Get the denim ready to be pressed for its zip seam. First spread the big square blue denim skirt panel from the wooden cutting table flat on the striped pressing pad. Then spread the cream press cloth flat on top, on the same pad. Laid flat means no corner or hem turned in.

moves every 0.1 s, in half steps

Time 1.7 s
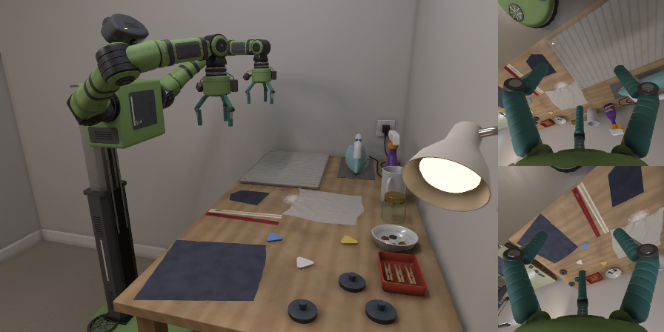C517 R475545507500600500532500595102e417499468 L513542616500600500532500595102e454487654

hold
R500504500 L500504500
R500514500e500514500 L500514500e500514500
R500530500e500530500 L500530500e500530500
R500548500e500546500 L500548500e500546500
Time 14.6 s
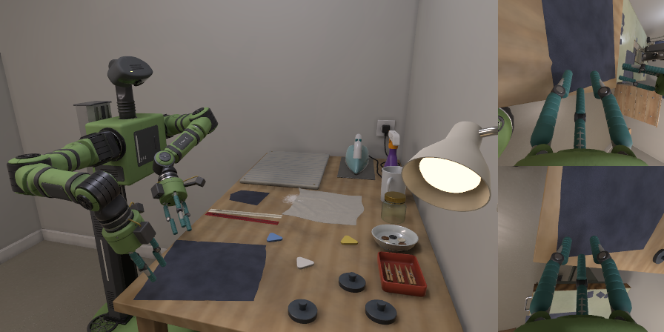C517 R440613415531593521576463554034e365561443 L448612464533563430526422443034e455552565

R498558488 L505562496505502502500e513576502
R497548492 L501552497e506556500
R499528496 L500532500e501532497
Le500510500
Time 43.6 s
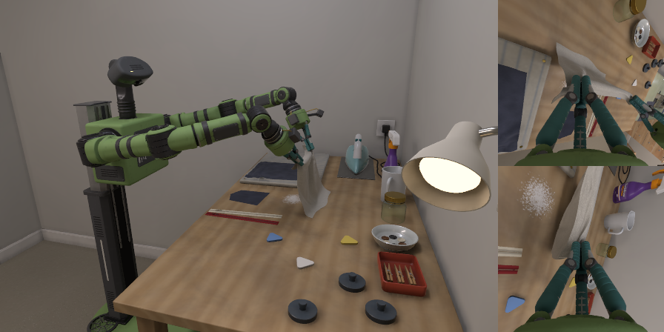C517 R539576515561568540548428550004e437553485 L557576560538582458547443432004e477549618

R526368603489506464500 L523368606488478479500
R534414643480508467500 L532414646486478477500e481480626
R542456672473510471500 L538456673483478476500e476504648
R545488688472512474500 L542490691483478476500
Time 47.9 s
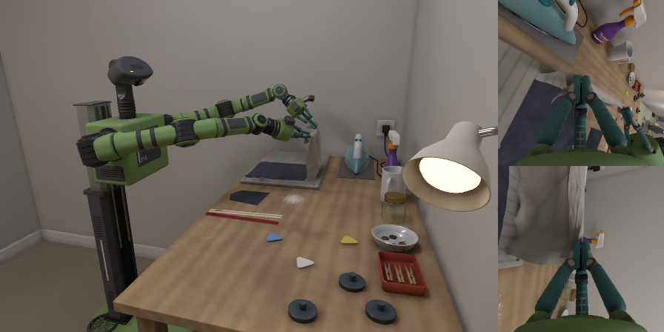C517 R556573580588531536511413547004e444555526 L572572626563565458545425451004e470554654

R425540529478502546500 L423542527514506521500
R406534533478500552500 L406538533519508523500
R393538538481498555500 L394540537522510526500
R387552540485494554500 L391554539524512532500
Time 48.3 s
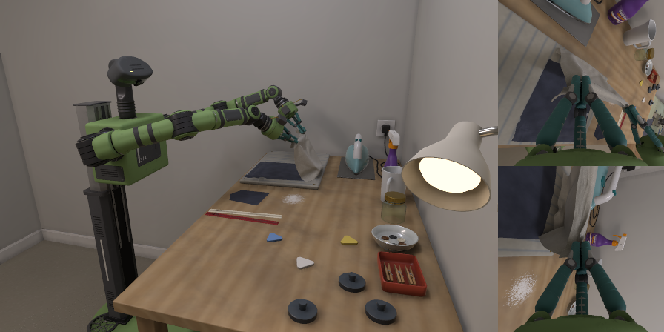C517 R542579585577556531533424556004e443549525 L559578631554576462551436443004e464556664

R389566539492492554500 L391566539525514536500
R393580538495490553500 L393578538529516539500
R396588537498490554500 L394588537530518542500e474506528
R398596536500490555500 L396594537531520544500
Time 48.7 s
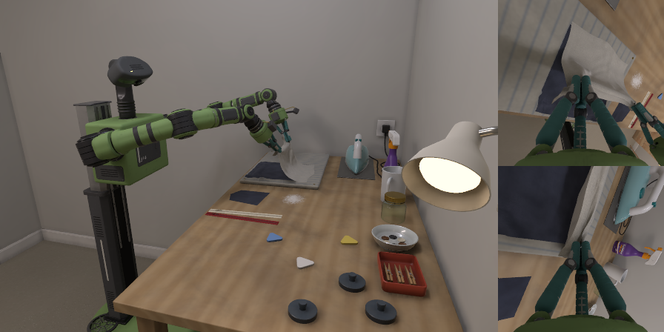C517 R526590591558575532549437560004e443547524 L543590637535589471556455430004e458557671

R398598536502490554500 L398598536529520545500
R400598535502490552500 L402600535529520545500
R408598533502490548500 L408602533525518542500
R430592525501494532500 L430594525516512528500
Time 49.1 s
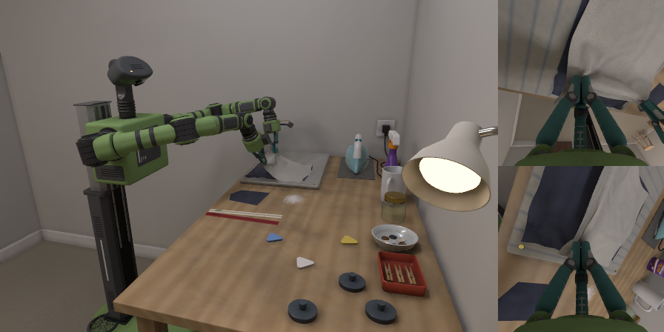C517 R512605596534587536561451562004e444553525 L528605642512598482556479420004e456559673

R459586515498498513500 L457586515506504511500
R481572507495500498500 L481570507499498496500
R496556499495502491500 L496556501497496491500
R499536498497502491500 L502536499497496491500
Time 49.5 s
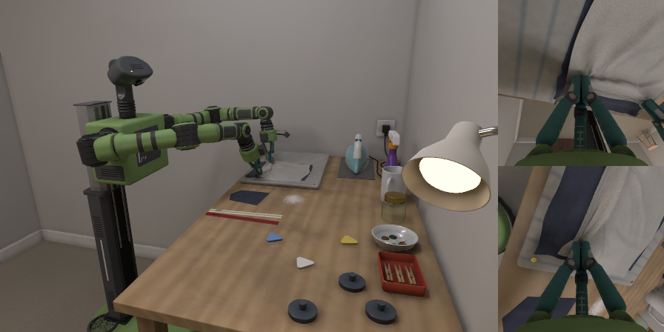C517 R508616597533588534562452563004e445558525 L525615643511598483556479420004e453563677

hold
hold
hold
hold
hold
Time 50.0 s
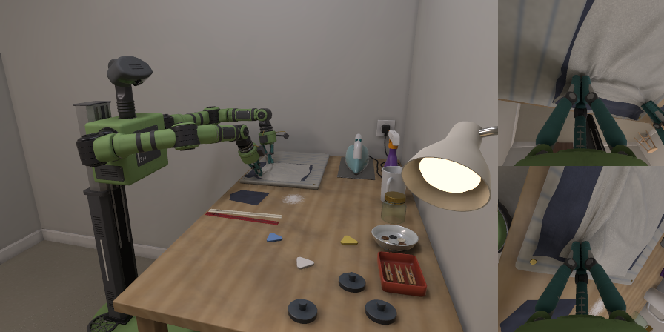C517 R508616597536587534561451562004e445558524 L525617643514597482557477421004e452564678

hold
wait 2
R497504503498500501510 L501502502500500500510
R493500505498500501518 L501500502500500500518
R490498508 L501498502
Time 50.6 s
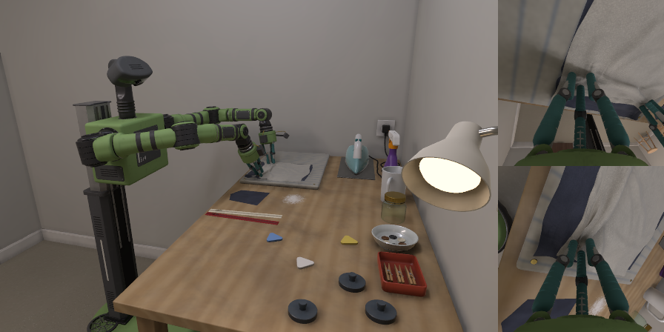C517 R508616598536587534561451562020e445557524 L525616643514597482557477421022e452564678

R491500510499500503514 L498500501501500502514
R491500512 L500500500
R491502510499500503515 L500502500501500502515
R493500509
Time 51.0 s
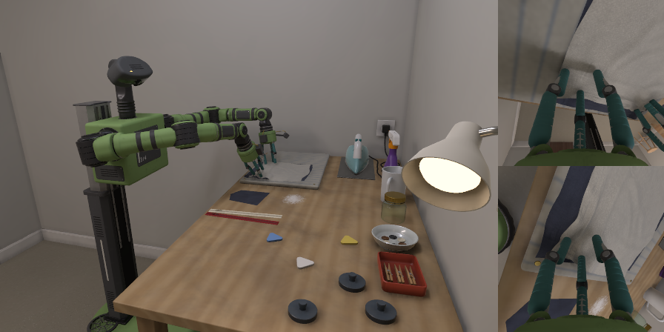C517 R507615599536587533561451563044e445557524 L525616643513598482557478421046e452564678

R492502507498500501509 L500502500500500500508
R496498506 L500498500
R498494505 L500492500
R497482503 L500480500
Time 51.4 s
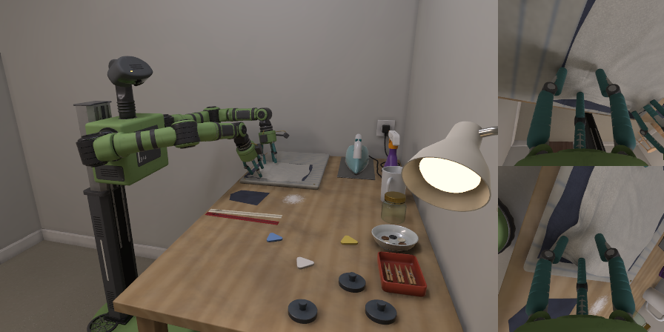C517 R506615600536588533561452563052e445556525 L524616643513598482557478421052e452564678

R498468501 L500466500
R499438496 L500436500
R497412484501500502497 L501412497500500500497
R486400450499500503500e490436453 L501400497e511468488
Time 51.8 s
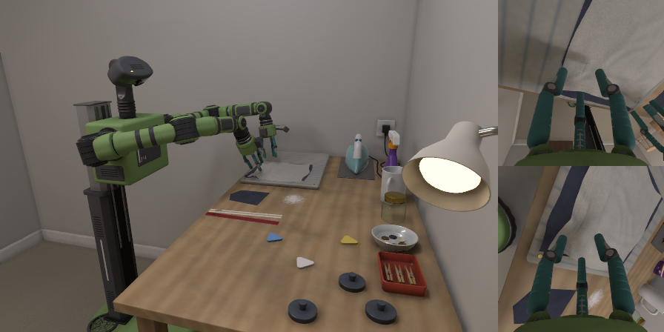C517 R506606599535588533561452563049e444552524 L525606643513597482557478421049e452562677

R476402409496500506500 L502402495500500500497
R466416368494500508500 L502414495
R460426345493498509496 L504426494500500500497
R456436333493498511500 L504436494
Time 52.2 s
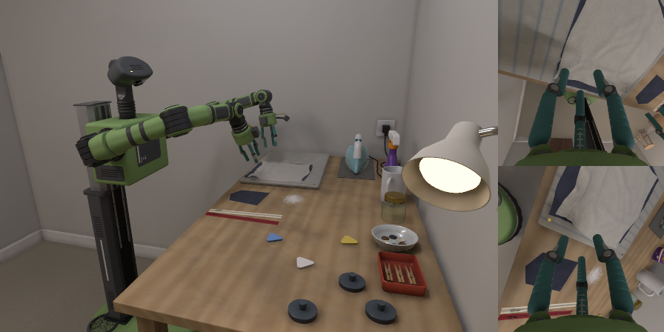C517 R501593580532590531563456564045e441543510 L525593642513597482557477421045e454557675

R454440329493498511497 L505440496
R454442328491500512500 L504442494
R454444329491500512500e438472378 L504442494500500500496
R456448341493500509500 L502446495
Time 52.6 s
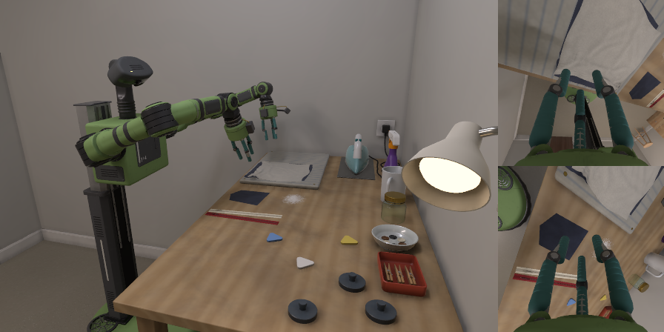C517 R494584555528592527564461566042e434538489 L526585642513597482557477421041e456554673

R461454361493500509500 L503452497
R471466394 L502464499
R480476424496500506497 L502474499
R488488455 L502486499
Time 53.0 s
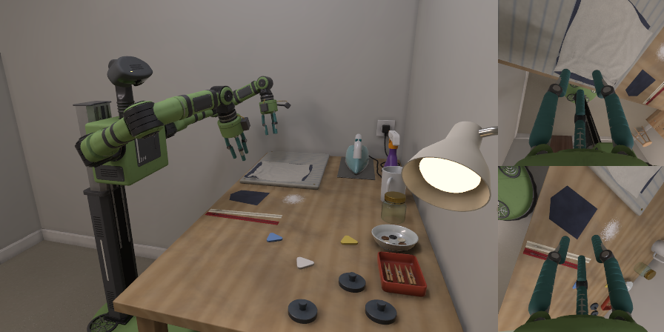C517 R490579539525594525566465567039e426536477 L526579641513597482557478421041e457552671

hold
hold
hold
hold
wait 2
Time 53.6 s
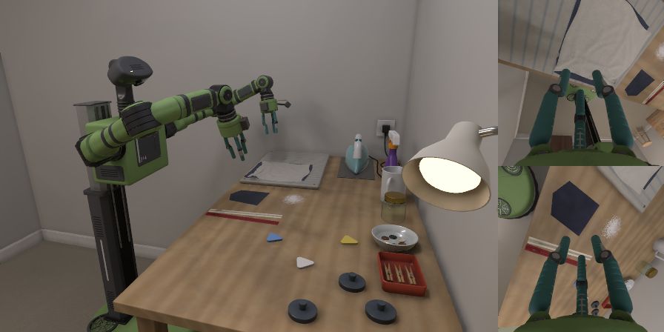C517 R489578537524594525566466567039e425536476 L526578641513597482557477421041e458551670

L495504491500504500500
L490510478500508500497
L477520453498518501500
L466532427498528501500
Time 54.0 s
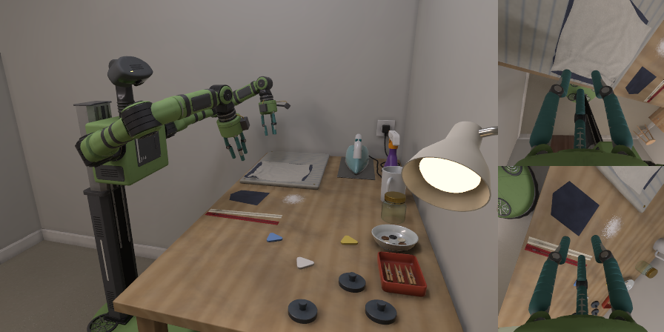C517 R489578537524594524566466567039e425536476 L524580637512597481553477418038e457552671

L452544400496540501500e498514505
L441552377494550500500e503516501
L434558362493556498500e509516495
R500498500 L430560355491558499497e515518488
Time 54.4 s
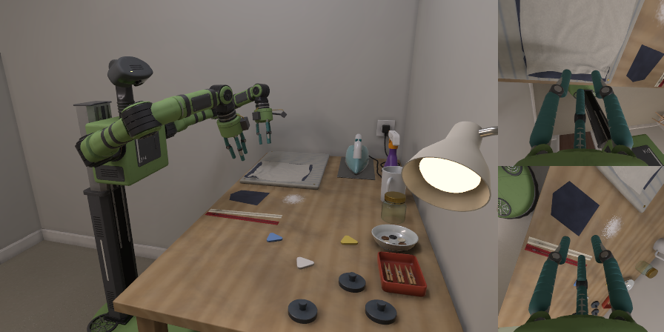C517 R489578537524594525566466567039e425536476 L516588619507597476531475408037e458554671

L427564354490558497500e519516483
L431566359489556498500e524516477
L443576387491546499500
L459584421493532498500
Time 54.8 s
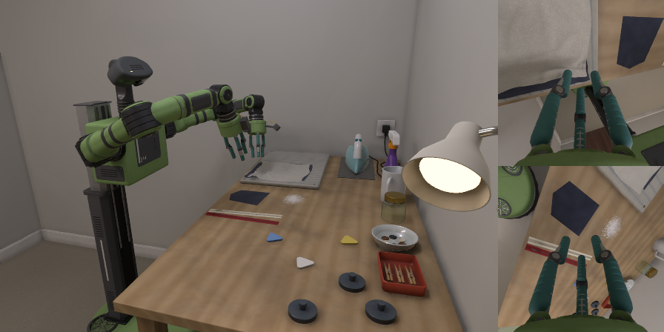C517 R489578537524594525566466567039e425536476 L506598599501596471504471404035e461557668

L476578457496518499500
L489562481
L497538492
L499520498
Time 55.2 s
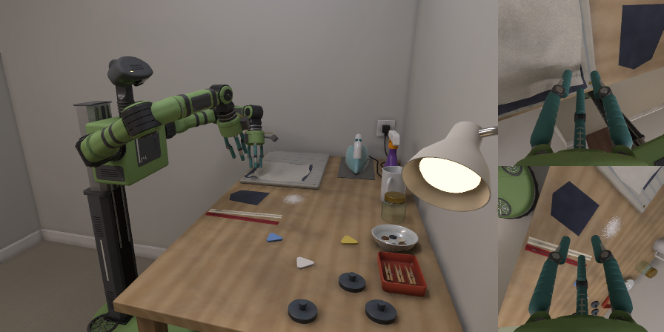C517 R490578537524594524566466567039e425536476 L504607596500595470499470405035e462560668

hold
hold
hold
hold
L500518500
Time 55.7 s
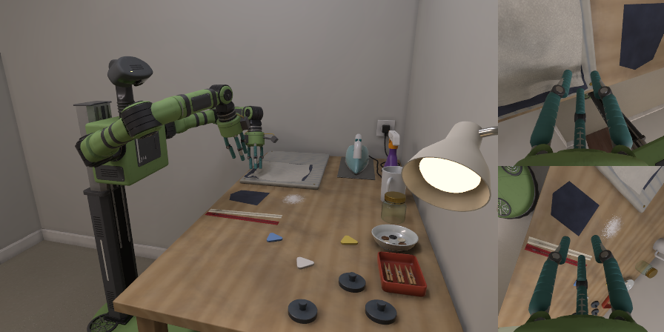C517 R489578537524594525566466567039e425536476 L504608596500595470499470405035e461561668

L500536500
L500550500
L501552502
L500538500
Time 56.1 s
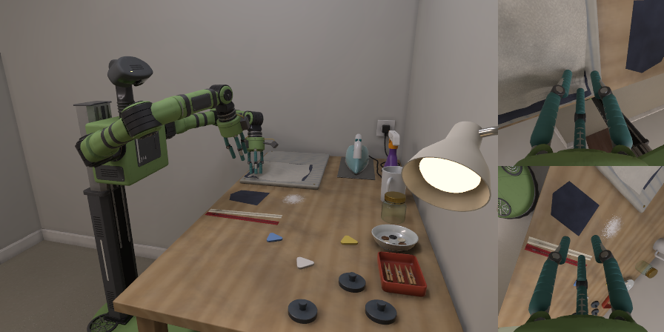C517 R490578537524594525566466567039e425536476 L504614596500595470499470405035e461563668

hold
hold
L500504500
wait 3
L494506496498500501508
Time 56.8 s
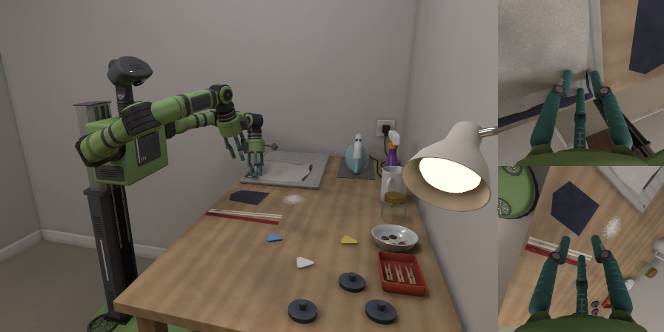C517 R489578537524594525566466567039e425536476 L504616596500595470499470405035e461564668

L489506493498500501515
L486506490
L484508491501500502512
L487508492
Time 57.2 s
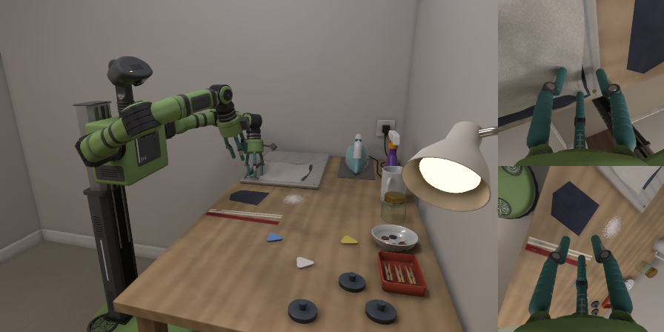C517 R489578537524594525566466567039e425536476 L503616595500595469499469405057e461564668

L489508493501500502507
hold
L495504498501500502497
L497494499
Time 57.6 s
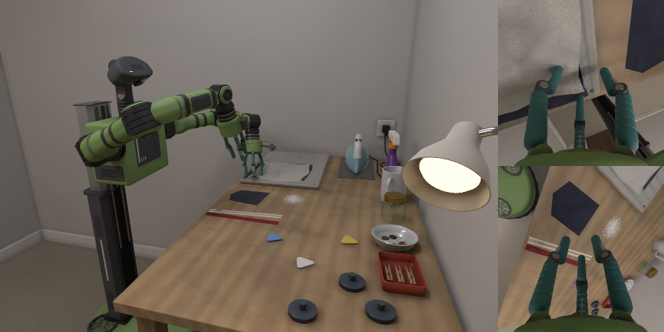C517 R489578537524594525566466567039e425536476 L502616594501595469499469405065e461564668

L503480501501500502490
L510450503
L518418509500498500494e502470495
L528396532501488502500e497460499
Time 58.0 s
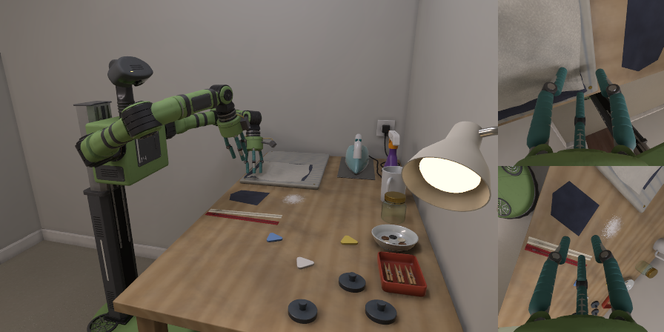C517 R490578537524594525566466567039e425536476 L503611594500595470499470405049e462562668

L540388558503478501500
L552392592505464502500
L561400618508456504495
L565406636510448503500
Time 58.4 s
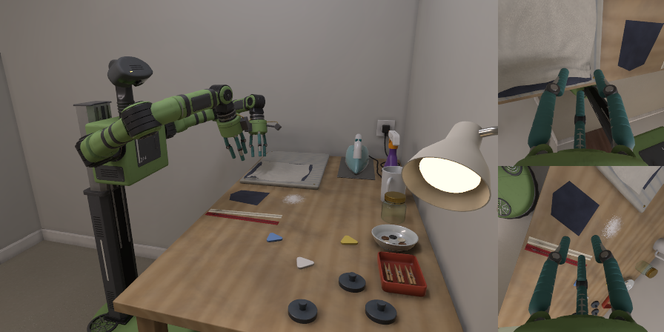C517 R489578537524594525566466567039e425536476 L510594605503596472513472405044e460557669

L566410644510444503500
L567410646509444501500e491466503
L566416644507444502496
L559436630506450500500
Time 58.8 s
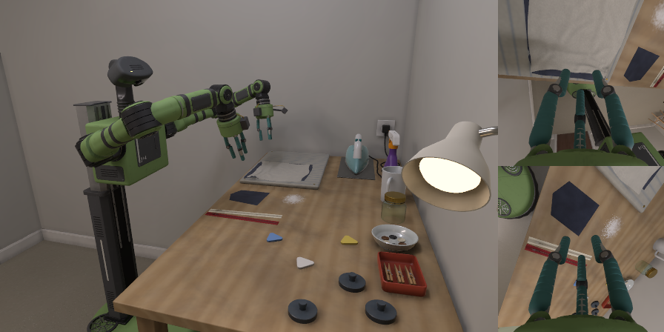C517 R489578537524594525566465567039e425536476 L520581627509597477540476412040e458552670

L547462609506458500500
L532492571504470501500
L518514540
L508520516502492499500
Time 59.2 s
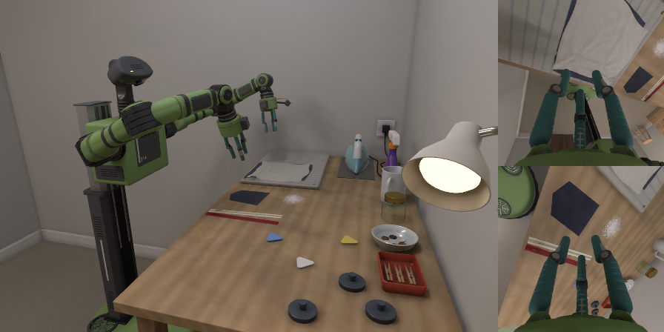C517 R489578537524594524566466567039e425536476 L526577640512597481556477420040e458551669

hold
hold
hold
hold
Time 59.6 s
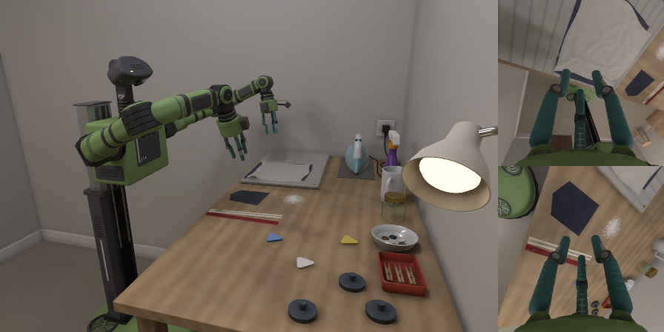C517 R489578537524594525566466567039e425536476 L526578641513597482557478421040e458551670

hold
hold
hold
hold
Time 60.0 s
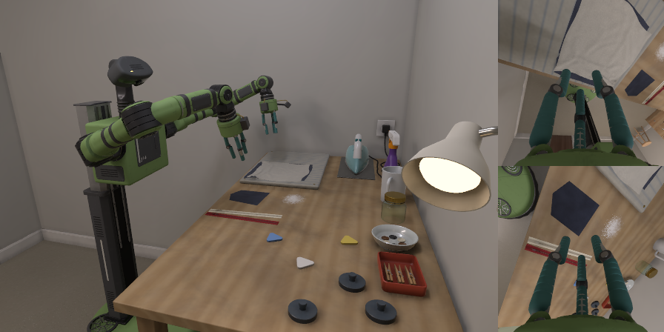C517 R489578537524594525566466567039e425536476 L526579641513597482557478421040e458551670

hold
hold
hold
hold
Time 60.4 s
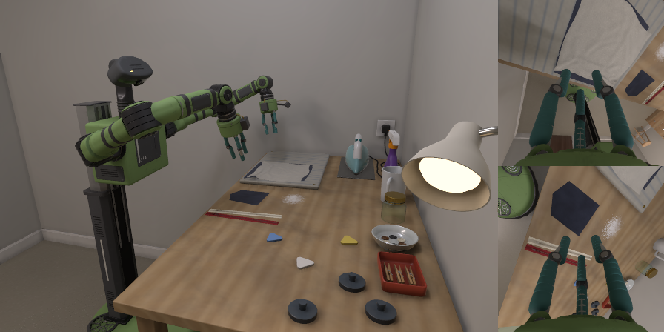C517 R489578537524594525566466567039e425536476 L526579641513597482557478421040e458551670

done
